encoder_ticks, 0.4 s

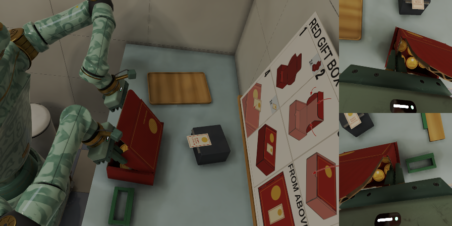R joints 120 31 -91 121 -147 108 55, 551 -87 134, 57 1 -82, 1 -100 0, 3. L joints 131 32 -101 122 -137 97 64, 551 103 137, 57 1 -82, 3 -100 1, 4. Torso joints 164. Base. Camera 660 -527 919, 2 63 -77, 99 9 9
3415,2400,1015,3422,376,3276,2675,3,3534,2416,896,3431,490,3152,2774,4,164,0,0,2048

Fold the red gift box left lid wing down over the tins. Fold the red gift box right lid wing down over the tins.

3392,2409,953,3503,261,3252,2777,6,3512,2402,838,3510,338,3162,2888,6,166,0,0,2048
